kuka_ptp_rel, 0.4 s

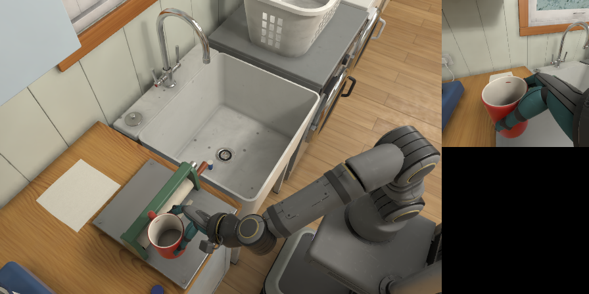R joints -45 16 10 100 105 -40 -22, 469 384 159, 44 62 -65, 82 -57 1, 70, tips 12 -4 105, 18 80 107, 3 78 107. Torso joints 533. Camera 243 532 875, 30 -47 -83, -84 -54 0

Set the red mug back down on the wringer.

PTP_REL {A1 -4.64, A2 8.23, A3 -4.79, A4 1.99, A5 -13.75, A6 3.38, A7 16.78}
GRIP(55.5)
